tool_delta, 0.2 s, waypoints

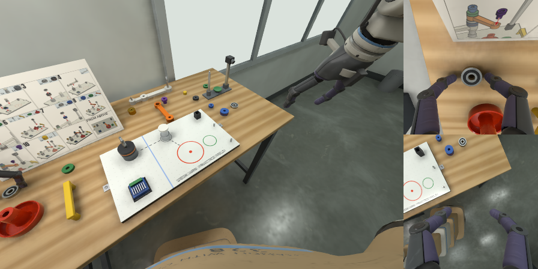R 273 241 326, -4 96 29, 99 0 15, 74, tips 0 -46 146, 0 45 147. L -629 484 179, -1 100 0, 79 0 62, 53, tips 0 35 146, 0 -35 146. Base. Head -13 49. Camera 1320, 0 75 66, 100 0 0

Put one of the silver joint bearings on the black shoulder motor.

R500499500500500500501t500500500i500500500 L499500502500500500502t500502501i500500500 B500500500
